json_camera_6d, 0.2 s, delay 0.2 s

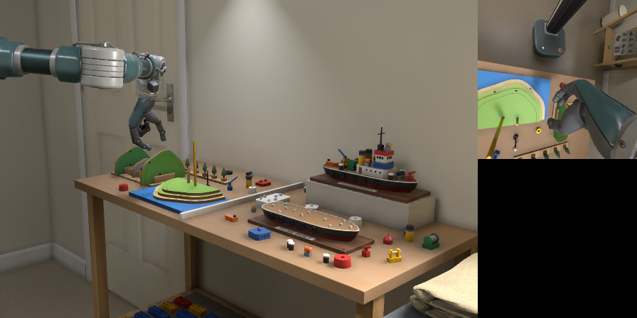R -250 -52 1723, 45 78 42, -86 51 -1, 34, tips 15 22 125, 23 71 125, 6 71 125, -10 41 66, -21 39 60. Base. Camera 1279, 0 -98 -21
{"arm": {"position": [-0.250, -0.052, 1.723], "rotation": [0.225, 0.358, -0.906, -0.862, 0.507, -0.014], "gripper": 0.034, "thumb": [0.015, 0.022, 0.125], "index": [0.023, 0.071, 0.125], "middle": [0.006, 0.071, 0.125], "ring": [-0.010, 0.041, 0.066], "little": [-0.021, 0.039, 0.060]}, "base": [0.000, 0.000, 0.000]}

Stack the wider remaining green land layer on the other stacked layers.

{"arm": {"position": [-0.261, -0.071, 1.775], "rotation": [-0.066, 0.386, -0.920, -0.924, 0.324, 0.202], "gripper": 0.034, "thumb": [0.015, 0.022, 0.124], "index": [0.023, 0.071, 0.125], "middle": [0.006, 0.071, 0.125], "ring": [-0.010, 0.041, 0.066], "little": [-0.021, 0.040, 0.059]}, "base": [0.000, 0.000, 0.000]}
